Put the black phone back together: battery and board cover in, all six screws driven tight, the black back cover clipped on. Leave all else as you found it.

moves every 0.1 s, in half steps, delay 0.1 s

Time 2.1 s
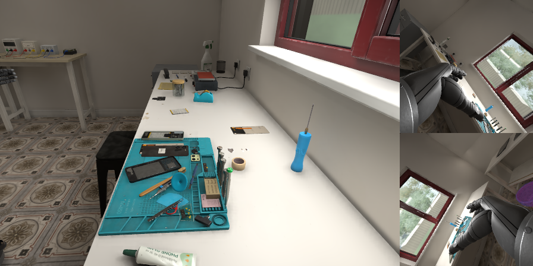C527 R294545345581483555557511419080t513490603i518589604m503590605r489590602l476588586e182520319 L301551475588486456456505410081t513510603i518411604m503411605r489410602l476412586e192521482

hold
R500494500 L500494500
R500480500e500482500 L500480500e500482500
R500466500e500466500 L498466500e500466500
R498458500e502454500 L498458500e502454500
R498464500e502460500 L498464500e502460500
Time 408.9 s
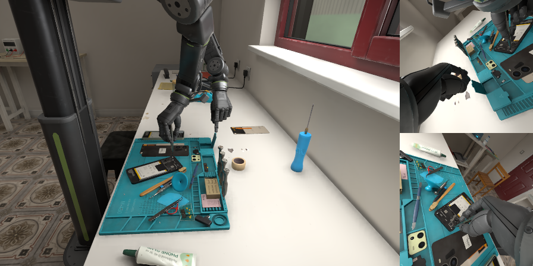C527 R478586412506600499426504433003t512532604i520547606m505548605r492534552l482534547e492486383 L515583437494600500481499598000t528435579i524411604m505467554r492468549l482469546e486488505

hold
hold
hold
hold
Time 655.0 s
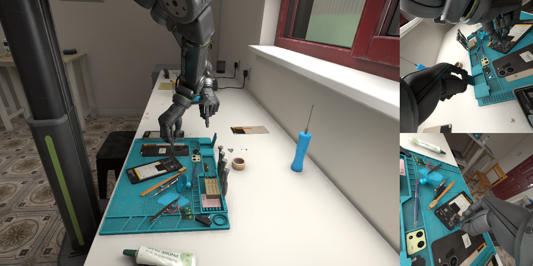C527 R479587412502600502423503436000t511533604i520546605m505546605r492536548l481535543e491486383 L505583447495600499462499592000t528435579i524411604m505467554r492468549l482469546e462491510

R498504498500536500500
R498504500500538500500t502509497m500496498r499501499
R498504500500538500500
R498504500500538500500
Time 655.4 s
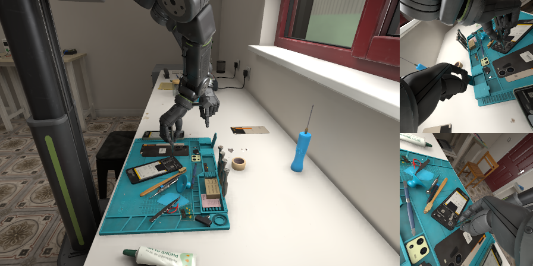C527 R479587412502600502412503453000t511533604i520546605m505546605r491536547l481535543e491485380 L505583447495600499462499592000t528435579i524411604m505467554r492468549l482469546e462491510

R498504498500538500500
R498504500500538500500
R498502498500538500500
R498502500500538500500
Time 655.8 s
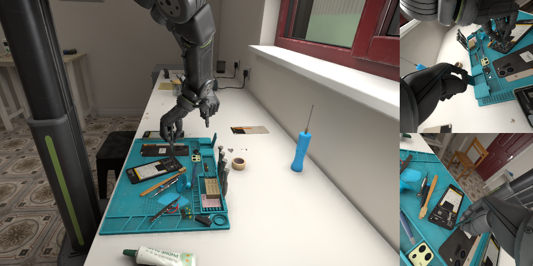C527 R479588412502600501404503472000t510533604i520545605m505547605r491537547l481535543e489485376 L505583447495600499462499592000t528435579i524411604m505467554r492468549l482469546e462491510

R496504497500538500500
R496504499500536500500
R498504500500536500500
R498502500498536500500
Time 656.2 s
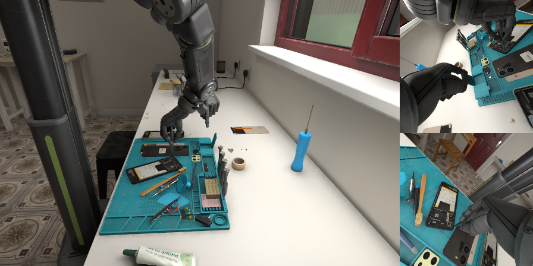C527 R478588412502600501400502492000t510533604i520545605m505546605r491537547l481535543e488486372 L505583447495600499462499592000t528435579i524411604m505467554r492468549l482469546e462491510

R498502500498538500500
R498502500500538500500
R496504499500538500500
R496504499500534500500
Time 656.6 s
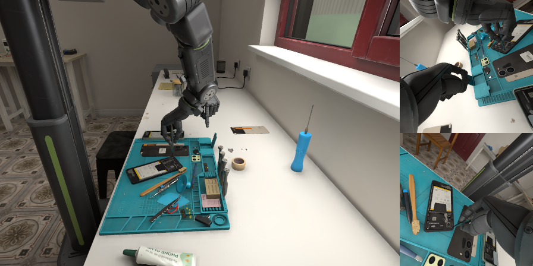C527 R479588412502600500401502512000t510533604i520545605m505546605r491537547l481535543e486485369 L506583447495600499462499592000t528435579i524411604m505467554r492468549l482469546e462491510

R498502500500528500500
R498502500500518500500
hold
hold
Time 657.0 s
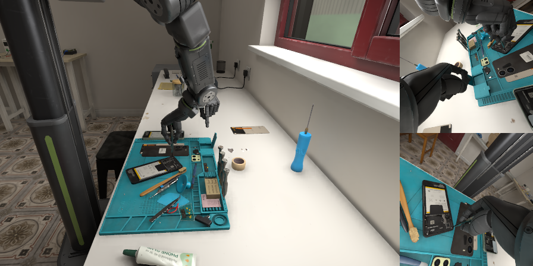C527 R479588412502600500403502526000t510533604i520545605m505547605r491537547l481535543e484485366 L505583446495600499462499592000t528435579i524411604m505467554r492468549l482469546e462491510

hold
hold
hold
hold
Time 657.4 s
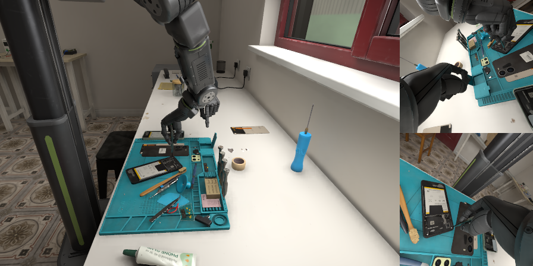C527 R479588412502600500404502526000t510533604i520545605m505547605r491537547l481535543e484485366 L505583447495600499462499592000t528435579i524411604m505467554r492468549l482469546e462491510

Rt503508498
Rt503507498i499497499m500496499r500499501
Rt503506498m500497499l501500501
Rt503506499r500499502l501499502
Rt503505499i499498500
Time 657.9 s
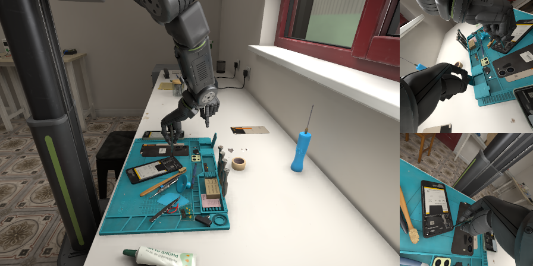C527 R479587412502600500404502526001t510533604i520545605m505546605r491535548l482535544e484485366 L505583447495600499462499592000t528435579i524411604m505467554r492468549l482469546e462491510

Rr500499502
Rm500498499l500500501
hold
Rt503505499r500500501l500500501
hold
R498498500
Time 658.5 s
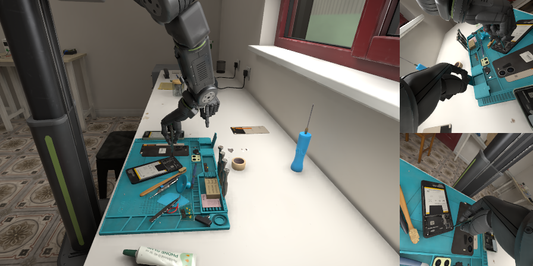C527 R479587411502600500404502526001t510532605i520546606m505547605r491535551l482534546e484485366 L505583447495600499462499592000t528435579i524411604m505467554r492468549l482469546e462491510

R498494500
R498488500
R498486502500490498500
R496488501500470498500
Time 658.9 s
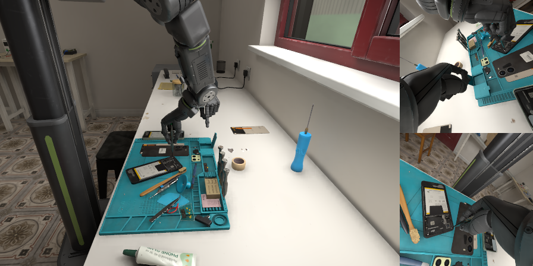C527 R479586411502600500403502526001t511532605i520547606m505547605r491535551l482534546e485484366 L506583446495600499462499592000t528435579i524411604m505467554r492468549l482469546e462491510

R495494503498442498500
R497498504498414500500
R499500506498394500500e535502576
R497500504498384500500
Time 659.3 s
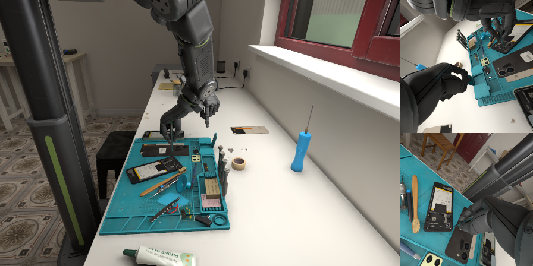C527 R478586412503600501401503486001t512532605i520547606m505546605r491535551l482534546e488485373 L506583447495600499462499592000t528435579i524411604m505467554r492468549l482469546e462491510

R497500504496390497500
R497498504498404498500
R498498502498430498500
hold
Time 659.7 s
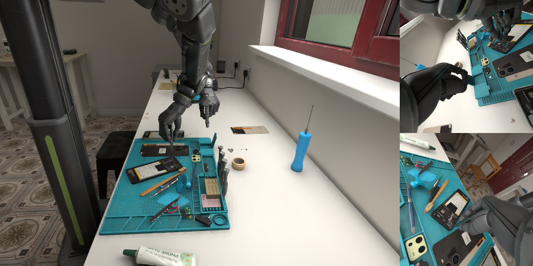C527 R478586412503600502423504436001t512532605i520547606m505546605r491535551l482534546e492484383 L506583447495600499462499592000t528435579i524411604m505467554r492468549l482469546e463491510

R498500502498482500500
R498500502
hold
hold
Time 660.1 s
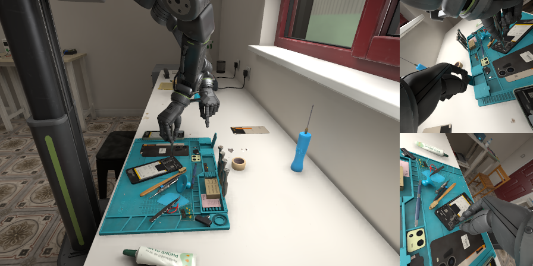C527 R478586412503600502429503430001t512532605i520547606m505546605r491535551l482534546e493484384 L506583447495600499462499592000t528435579i524411604m505467554r492468549l482469546e462491510

hold
hold
hold
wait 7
Rt500505499r500500501l501500501
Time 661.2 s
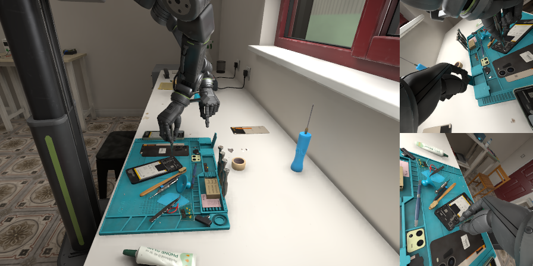C527 R478586412503600502428503430001t512532605i520547606m505546605r491535551l482534546e493484384 L506583447495600499462499592000t528435579i524411604m505467554r492468549l482469546e462491510

hold
hold
R500500500
R502502500
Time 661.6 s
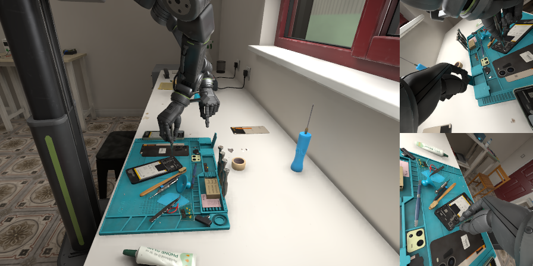C527 R478586412503600502428503430001t511532605i520547606m505546605r491535552l482534547e493484384 L506583447495600499462499592000t528435579i524411604m505467554r492468549l482469546e462491510

hold
R500504502
R498504502
R498504502
